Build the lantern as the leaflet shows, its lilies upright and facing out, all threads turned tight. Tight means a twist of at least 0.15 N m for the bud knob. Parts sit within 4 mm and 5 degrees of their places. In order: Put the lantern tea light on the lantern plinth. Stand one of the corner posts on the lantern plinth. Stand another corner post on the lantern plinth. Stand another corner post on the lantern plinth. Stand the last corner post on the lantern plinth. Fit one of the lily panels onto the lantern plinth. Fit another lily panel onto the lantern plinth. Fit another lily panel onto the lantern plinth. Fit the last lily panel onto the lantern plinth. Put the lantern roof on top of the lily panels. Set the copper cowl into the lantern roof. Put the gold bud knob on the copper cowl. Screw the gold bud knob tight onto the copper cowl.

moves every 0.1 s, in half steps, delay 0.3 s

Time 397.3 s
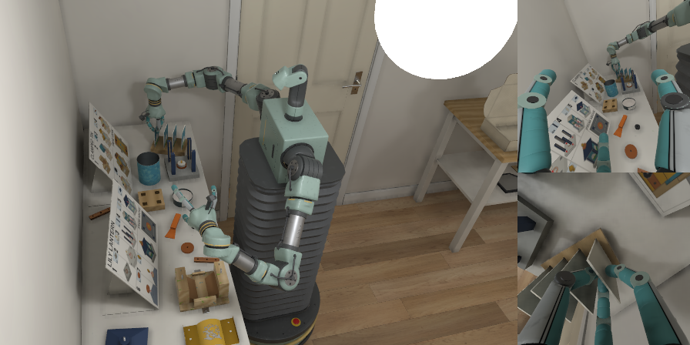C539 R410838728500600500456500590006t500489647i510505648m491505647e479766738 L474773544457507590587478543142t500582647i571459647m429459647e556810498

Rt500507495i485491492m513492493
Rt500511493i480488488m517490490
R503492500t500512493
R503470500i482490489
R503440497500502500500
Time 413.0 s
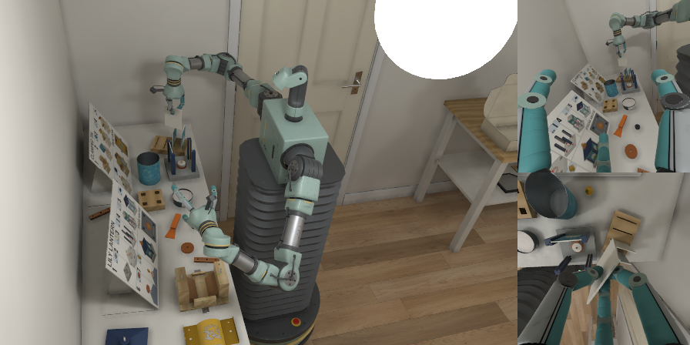C539 R436795705497600506520495598000t500491647i506505646m494505646e490753748 L474773544457507590587478543142t500582647i571459647m429459647e555811498

R515528478496458490500
R510522488496476496500
R507514493
hold
hold
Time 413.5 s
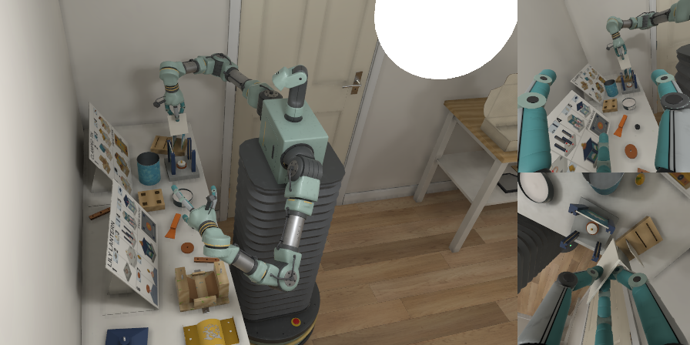C539 R440799698511599504473499596000t500491647i506505646m494505646e484752744 L474773544457507590587478543142t500582647i571459647m429459647e555811498

hold
R503498500
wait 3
R501504501
R501510504500498503500
R501512504
R501512501
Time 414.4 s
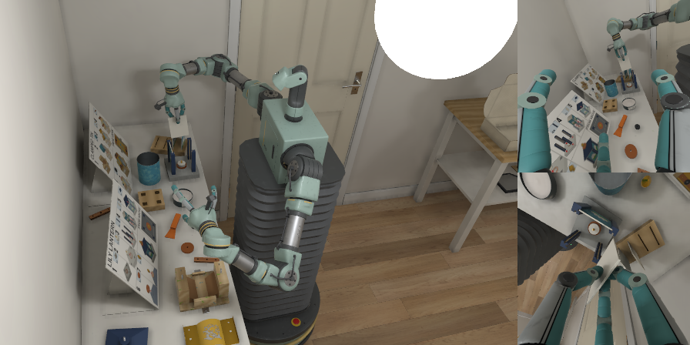C539 R440800698511599503470500595000t500491647i506505646m494505646e484753744 L474773544457507590587478543142t500582647i571459647m429459647e555811498

R501510501
R500510500
R499506499
R494502497
R495500491
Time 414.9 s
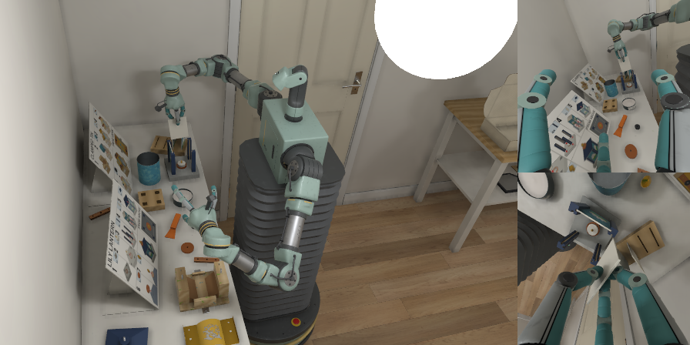C539 R440803698510599503469500595000t500491647i506505646m494505646e485754744 L474773544457507590587478543142t500582647i571459647m429459647e555811498

R495498489
R493498490500496500500
R492498497499494501500
R497498503497494506500
R508500506495496513500
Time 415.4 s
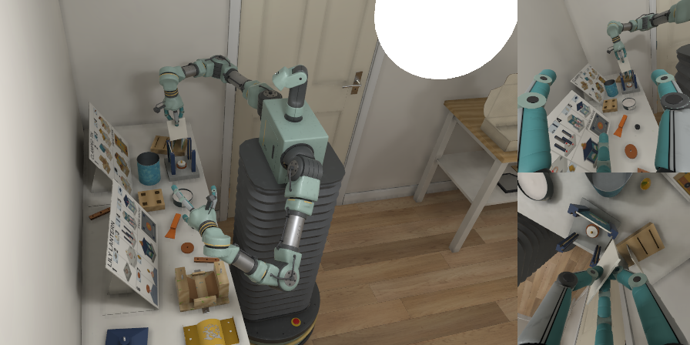C539 R439804697510599503469500595000t500491647i506505646m494505646e484754744 L474773544457507590587478543142t500582647i571459647m429459647e555811498

R515504507494498517500
R521506508494500520500
R520504506
R520502503497502508500
R517502500497506503500
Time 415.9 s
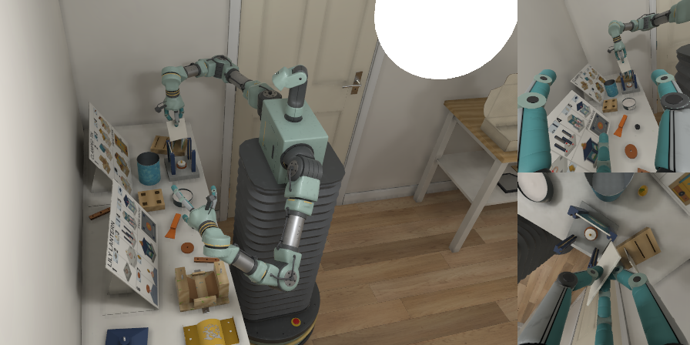C539 R439804697504600501466500594000t500491647i506505646m494505645e486755745 L474773544457507590587478543142t500582647i571459647m429459647e555811498

R513504499499512501500
R510506499
R507508499
R506510500500500500500
R504510502500496500500
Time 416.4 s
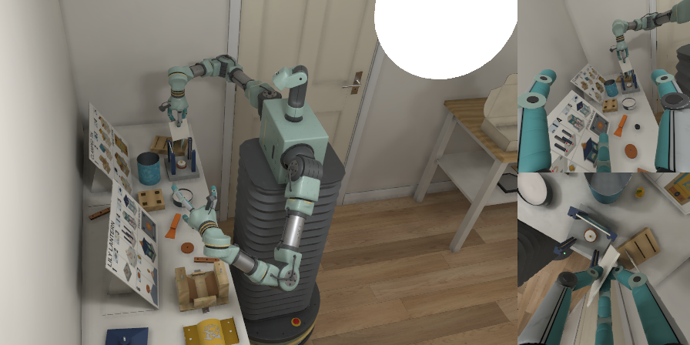C539 R441805698499600499469500595000t500491647i506505646m495505645e491755748 L474773544457507590587478543142t500582647i571459647m429459647e555811498

R503510503
hold
hold
hold
hold
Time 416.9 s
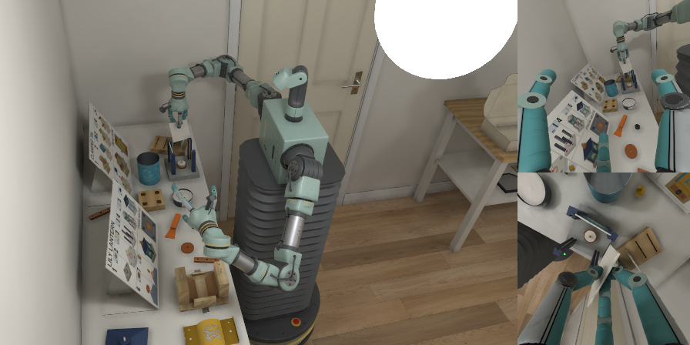C539 R442807698499600499469500595000t500491647i506505646m495505645e491756749 L474773544457507590587478543142t500582647i571459647m429459647e555811498

hold
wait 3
Rt500519489i480487485m519487486
Rt500520488i479486483m520486484
R503492500
R503486500t500520488i478486483
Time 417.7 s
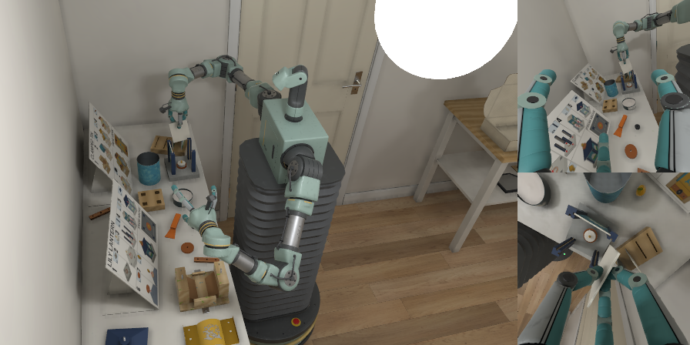C539 R442807698499600499469500595000t500491647i506505646m495505645e491756749 L474773544457507590587478543142t500582647i571459647m429459647e555811498

R503476500
R503470500
R501470499
R501474499
R501482499
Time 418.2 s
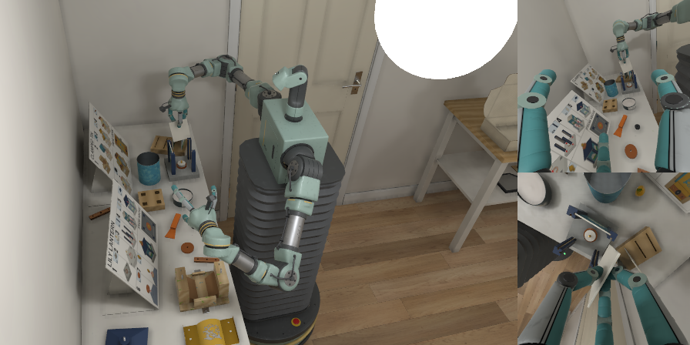C539 R442805698499600499469500595000t500491647i505505646m495505645e491756749 L474773544457507590587478543142t500582647i571459647m429459647e555811498

R503488500
hold
hold
hold
hold
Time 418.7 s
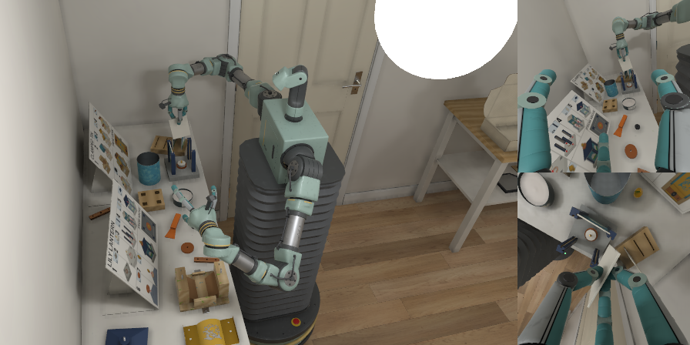C539 R442802698499600499469500595000t500491647i505505646m495505645e491754749 L474773544457507590587478543142t500582647i571459647m429459647e555811498

hold
R501490499497500500500
R501484499493502501500
R500482500489504505500
R499488501486506505500
R500496500
R500504500491504503500
hold
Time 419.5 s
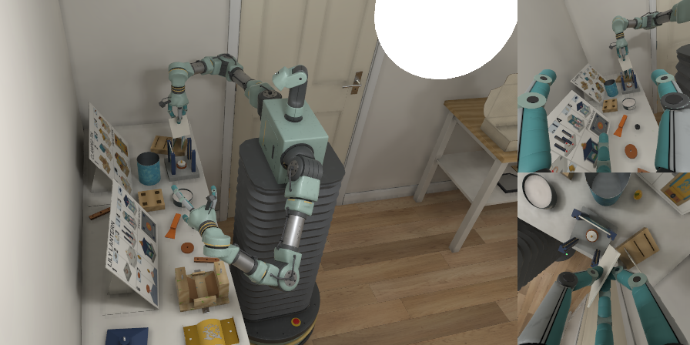C539 R441800698498600497470503595000t500491647i505505646m495505645e492754749 L474773544457507590587478543142t500582647i571459647m429459647e555811498

hold
hold
hold
hold
hold
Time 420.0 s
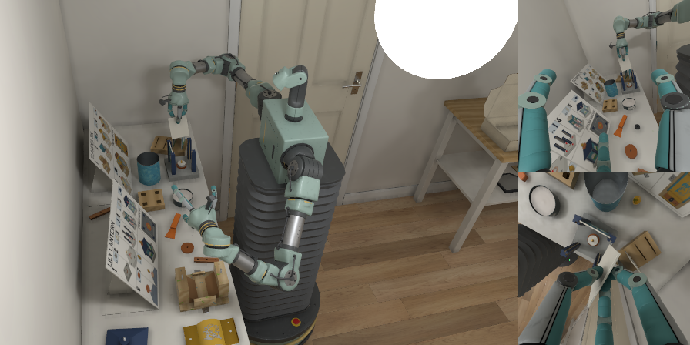C539 R441801698496600491472507596000t500491647i505505646m495505645e494755751 L474773544457507590587478543142t500582647i571459647m429459647e555811498

hold
R503502500501500501500
R503508500
R503512500
R503512500
R503510500
R501508501
R499506499
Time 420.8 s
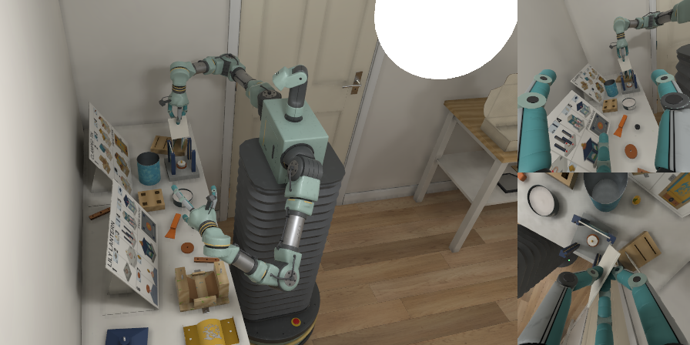C539 R441802698496600491472507596000t500491647i505505646m495505645e494755751 L474773544457507590587478543142t500582647i571459647m429459647e555811498

R494502497
R495500491
R495498489
R492498491500496500500
R492498497500494503500
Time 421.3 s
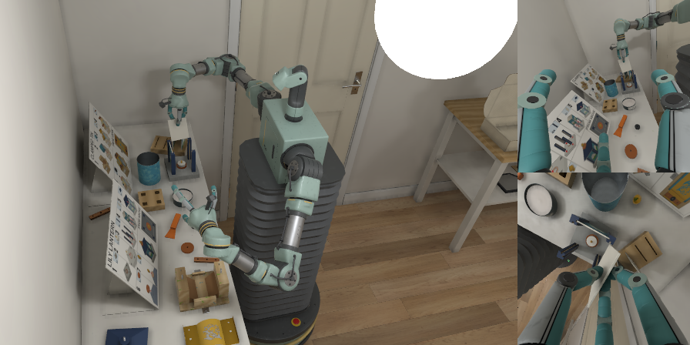C539 R440804698496600492472507596000t500491647i505505646m495505645e494756751 L474773544457507590587478543142t500582647i571459647m429459647e555811498

R497498503498494507500
R507500504495496513500
R515504507494498517500
R521506508494500517500
R521504505495500513500
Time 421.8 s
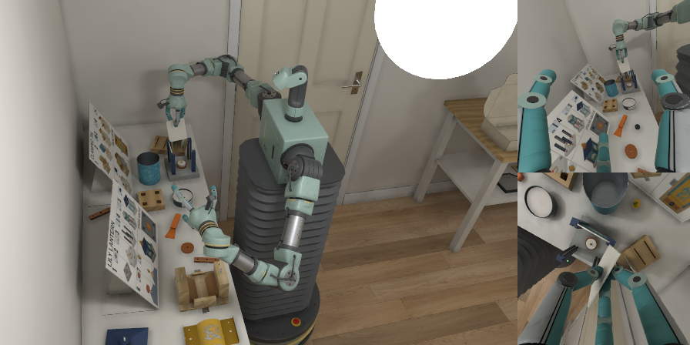C539 R438804696495599491470507595000t500491647i505505646m495505645e493756750 L474773544457507590587478543142t500582647i571459647m429459647e555811498

R520502503497502508500
R514500500498506504500
R511502497500510503500
R509502497500510500500
R507504499
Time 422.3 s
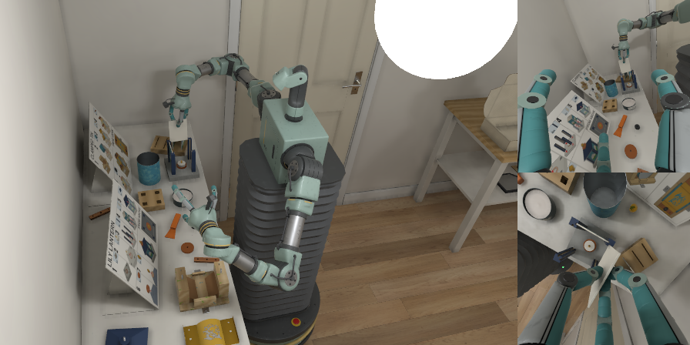C539 R441805698486598488469507595000t500491647i505505646m495505645e500755754 L474773544457507590587478543142t500582647i571459647m429459647e555811498

R504506502500502500500
R503508500500496500500
R501506501
hold
hold
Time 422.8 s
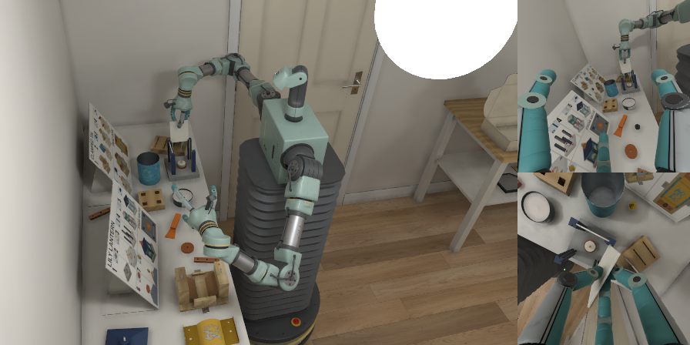C539 R442806698485598489474507596000t500491647i505505646m495505645e501755754 L474773544457507590587478543142t500582647i571459647m429459647e555811498

hold
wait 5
R503512500t500516491i483489488m515489489
R503530500t500513493i487491491m512491492
R503554500t500511495i490493493m509493494
R504572499500498503500t500509496i492494495m507494496
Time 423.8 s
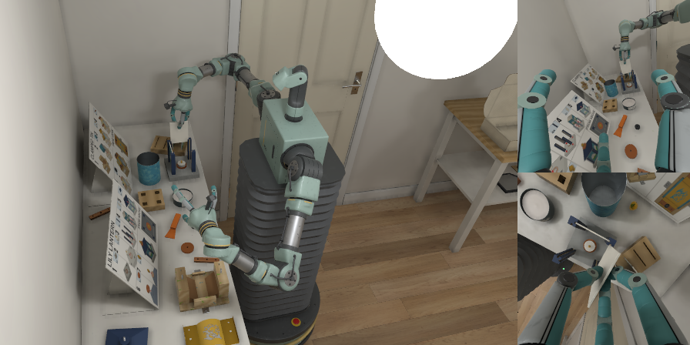C539 R442808698485598488472507596000t500491647i505505646m495505645e501756754 L474773544457507590587478543142t500582647i571459647m429459647e555811498

R503576500t500508496i493495495m506495496
R504572499t500507496i494495496m505495497
R503556500i495495496m504496497
R504540499499500501500t500506497i495496497m503496498
R501522499i496496497
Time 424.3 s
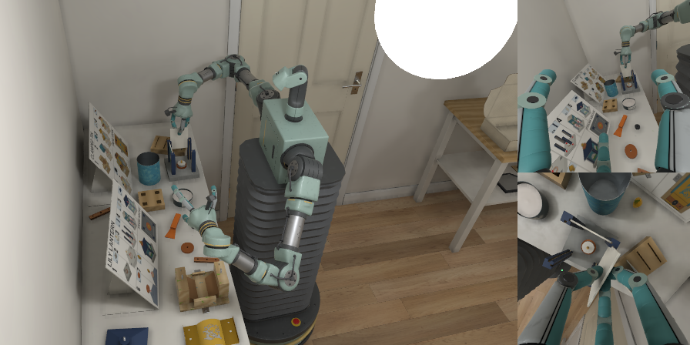C539 R442818698484598488471507595001t500491647i506505646m494505646e502757755 L474773544457507590587478543142t500582647i571459647m429459647e555811498

R501510499
Rm503496498
hold
Ri496496498
Rt500506498
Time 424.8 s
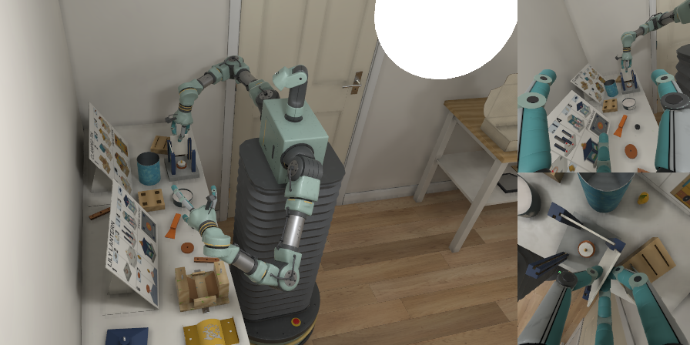C539 R442826698484598488471507595001t500490647i506505646m494506646e502759755 L474773544457507590587478543142t500582647i571459647m429459647e555811498

Rm502497499
R503496500503500497500m502497498
R501496499504500493500
R501496499507500490500
R500498497510500488500
R500498497512500486500
R500496497512500486500i497496498
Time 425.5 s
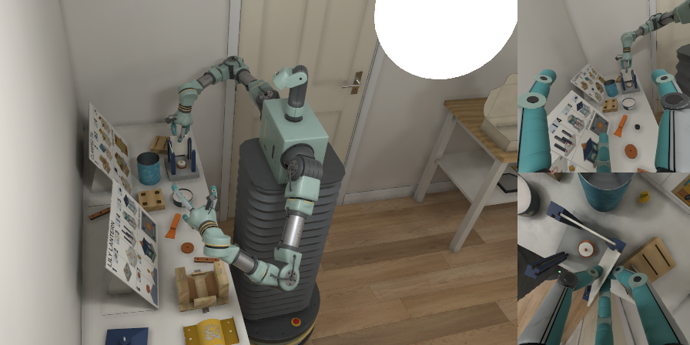C539 R442826698485598488471507595002t500491648i506505647m494506646e501759754 L474773544457507590587478543142t500582647i571459647m429459647e555811498

R499496499512500486500
R501496499512500486500
R501496499510500488500
R501496499507500490500
hold
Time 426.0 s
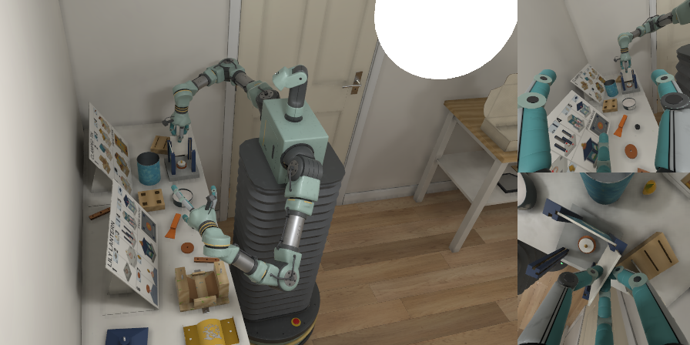C539 R442826697493600495471503596002t500491648i506506647m493506646e495761751 L474773544457507590587478543142t500582647i571459647m429459647e555811498

hold
hold
hold
hold
hold
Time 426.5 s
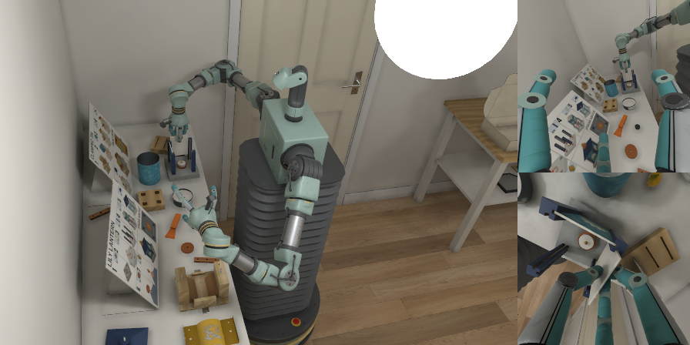C539 R442826697500600500471500596002t500491648i506506647m493506646e491762748 L474773544457507590587478543142t500582647i571459647m429459647e555811498

hold
R503512500t500507496i496496497m504496498
R503524500499500501500
R506534500
R506534500498500504500
R506528500
R503520500
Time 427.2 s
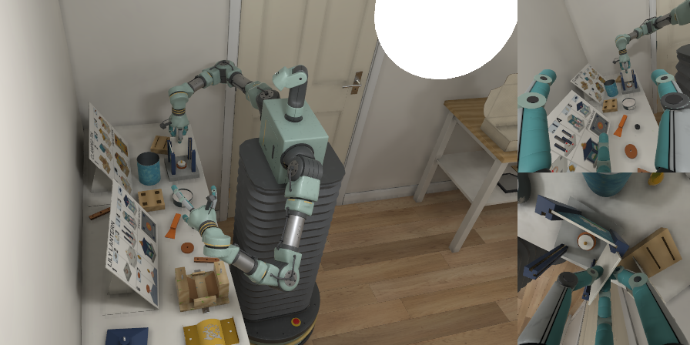C539 R442828697499600500471500596002t500491647i506506646m493506646e491762748 L474773544457507590587478543142t500582647i571459647m429459647e555811498

hold
R503504500499500501500
hold
R503498500
hold
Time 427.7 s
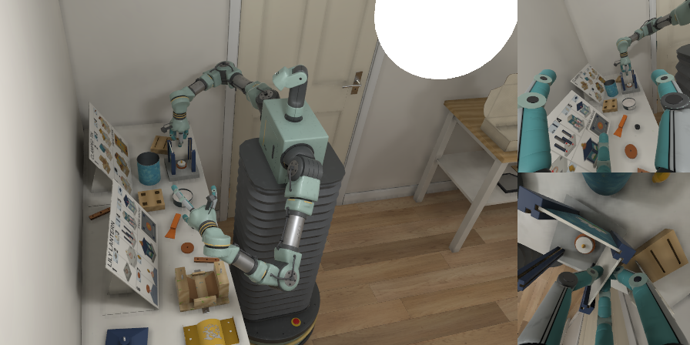C539 R442833697498600499471500596002t500491647i506506646m493506646e492764749 L474773544457507590587478543142t500582647i571459647m429459647e555811498

hold
Rt500504498i498498499m502498499
Rt500501500i499500500m501500500
Rt500499500i501501500m499501500
Rt500497500i503501500m497501500
Rt500496499i504501499m496502499
Rt500493500i506503500m493503500
Rt500495499i506502500m495502500
Rm496500501
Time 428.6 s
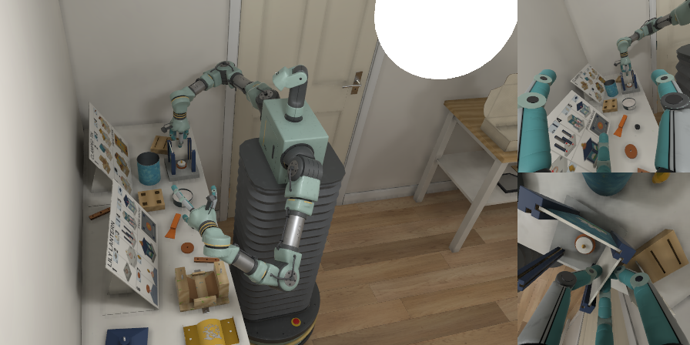C539 R442834697498600499471501596006t500488647i508507647m492507646e492764749 L474773544457507590587478543142t500582647i571459647m429459647e555811498

hold
hold
hold
hold
R501484499
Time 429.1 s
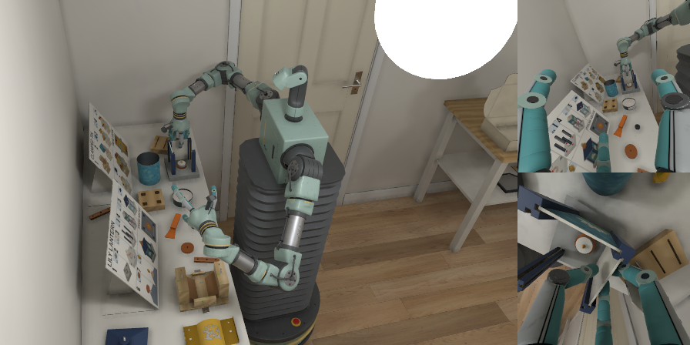C539 R442834697498600499471501596018t500483646i514509646m485509647e492764749 L474773544457507590587478543142t500582647i571459647m429459647e555811498

R503458500
R498430513503498503500t500498500i502500500m498501500
R492408538505494509500
R480418572508488514500
R469454610511482514500
R463496626508480506500
R463528626500480492500
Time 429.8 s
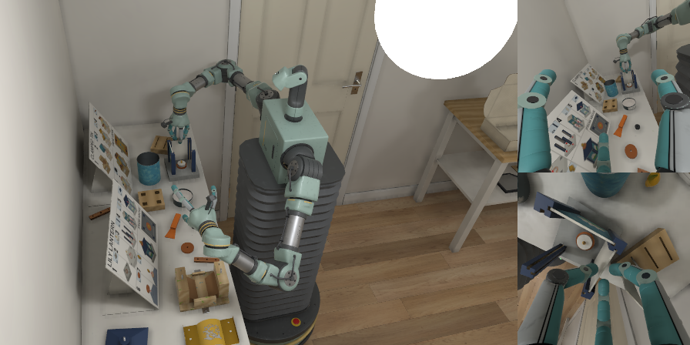C539 R442826699496600500470499596021t500481646i516509646m484509647e493761750 L474773544457507590587478543142t500582647i571459647m429459647e555811498

R469540604495484483500
R477542572495488483500
R486532544
R494520522
R500510511501498499500
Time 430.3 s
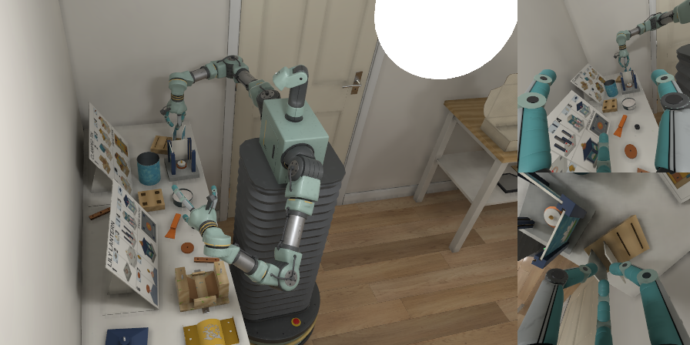C539 R435824721495600501459497591022t500481646i516509647m483510647e500758754 L474773544457507590587478543142t500582647i571459647m429459647e555811498

hold
hold
hold
hold
hold
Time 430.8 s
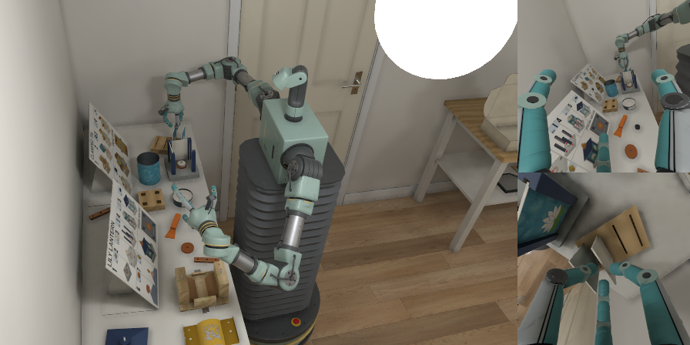C539 R433828726500600500456500590022t500481646i516509647m483510647e498760753 L474773544457507590587478543142t500582647i571459647m429459647e555811498

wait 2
R504500499
R503506497497500500500
R503514497
R501522499t500502500i498499500m502499500
R501530499t500503499i495498498m505497498
R503536500t500502500i499500500m502499500
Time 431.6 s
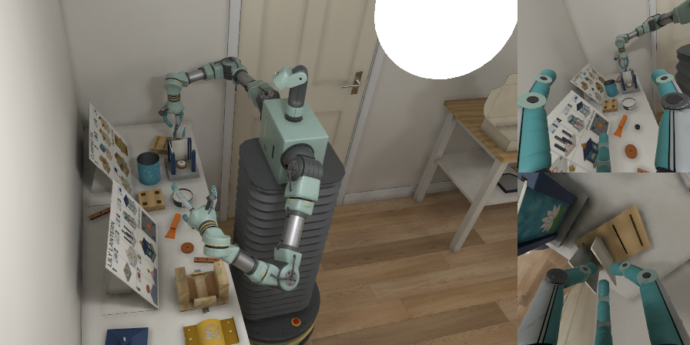C539 R433829726500600500456500590022t500481646i516509647m483510647e498760753 L474773544457507590587478543142t500582647i571459647m429459647e555811498

R504536499t500503499i495497498m506497498
R504528499t500501501i499499501m502499501
R503520497t500503501i498498501m503498501
R501512499t500503501i498499501m503498501
Rt500505500i496498500m504497500
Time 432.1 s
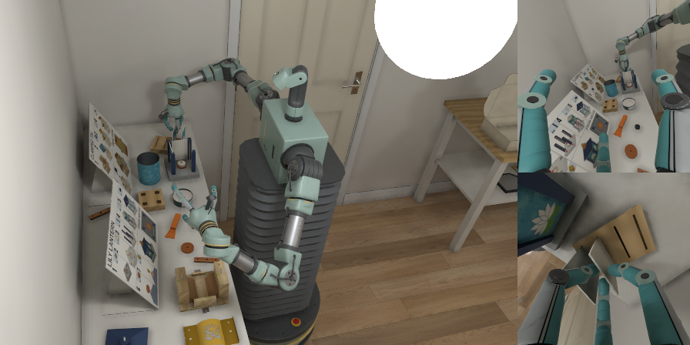C539 R433835726500600499456501590015t500484646i513508646m487508646e497761752 L474773544457507590587478543142t500582647i571459647m429459647e555811498

Rt500505500i496498500m505497500
Rt500505500i499500500m503498500
Rt500505500m501500500
Rt500506499i500500499m500501499
Rt500505497i492495496m508496495
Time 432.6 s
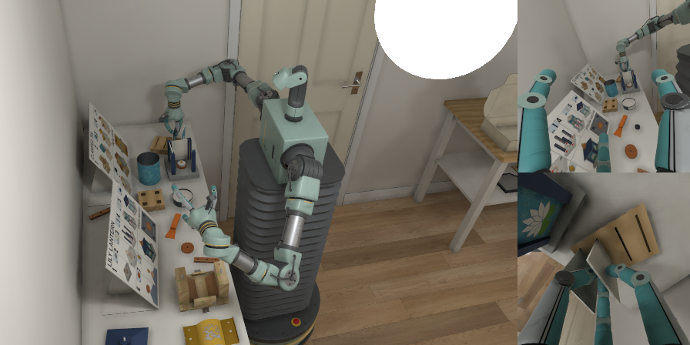C539 R433838726500600499456501590005t500489647i510506647m491504647e497762752 L474773544457507590587478543142t500582647i571459647m429459647e555811498

Rt500508494i486491492m514492491
Rt500511492i481489488m518489488
R503492500i483490489
R504472499i483491490
R503446500
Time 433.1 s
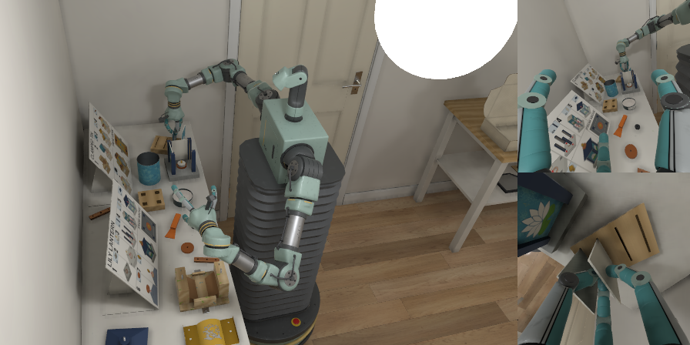C539 R433838726500600499456501590001t500493646i510505647m494503646e497762752 L474773544457507590587478543142t500582647i571459647m429459647e555811498

R501408499
R504378496501500501500
R515362481501494504500
R526360464504490510500
R543376437512482524500
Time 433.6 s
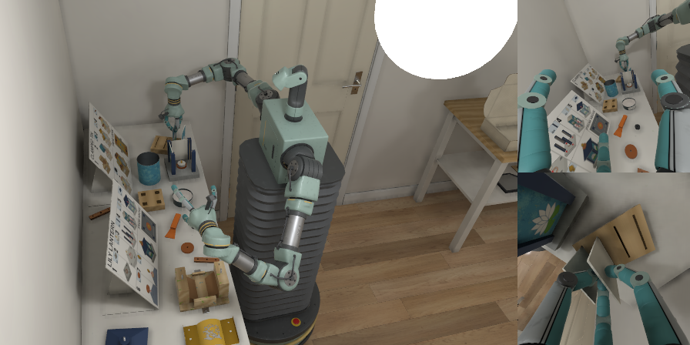C539 R433832726500600499456501590000t500493646i509505646m494502646e498761753 L474773544457507590587478543142t500582647i571459647m429459647e555811498

R559394417520476536500
R570414400520472536500
R579426389518470527500e496486498
R582440383512468510500e464488482
R584454382509468495500e436488467 Le499494501
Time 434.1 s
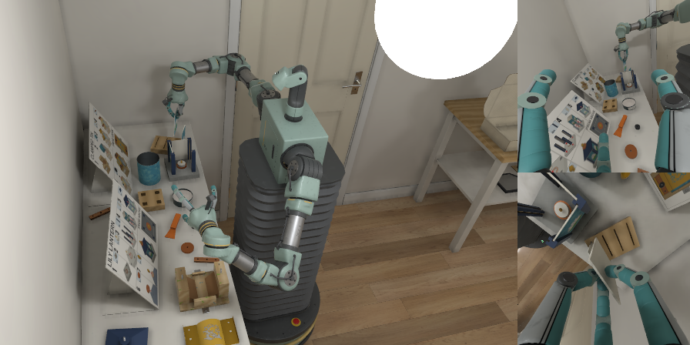C539 R437808719490599504449491586000t500493646i509505646m494502646e503755755 L474773544457507590587478543142t500582647i571459647m429459647e555811498

R575476393506470475500e419492453
R563494410505476465500
R547510436504482466500
R531518460502490476500
R519518479500494486500
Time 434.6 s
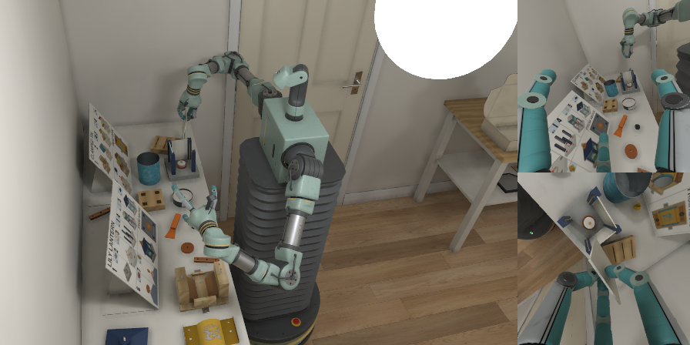C539 R452797697481598509434480572000t500493646i509505646m494502646e497753752 L474773544457507590587478543142t500582647i571459647m429459647e556810498

hold
R507506496
R504502499499500499500
hold
hold
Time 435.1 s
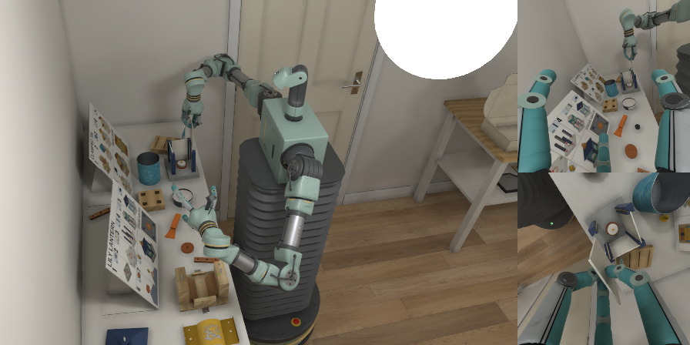C539 R458800688496599510426490566000t500493646i509505646m494502646e488753746 L474773544457507590587478543142t500582647i571459647m429459647e556810498

hold
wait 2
R503502500503496503500
R503508500504494504500
R503514500504494504500
R503514500
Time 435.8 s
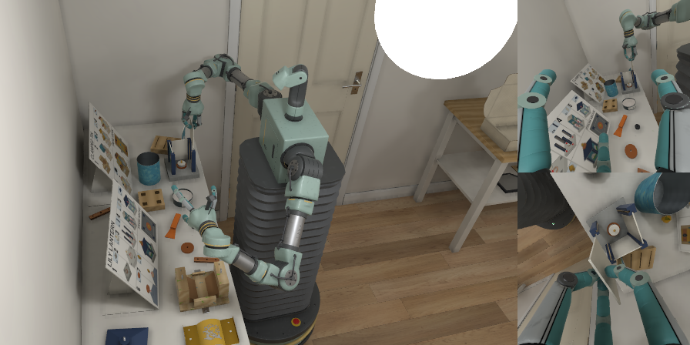C539 R459800688496599510426491566000t500493646i509505646m494502646e488754746 L474773544457507590587478543142t500582647i571459647m429459647e556810498

R503512500
R503510500500498503500
R504506496
R506502492
R503498489500500500500
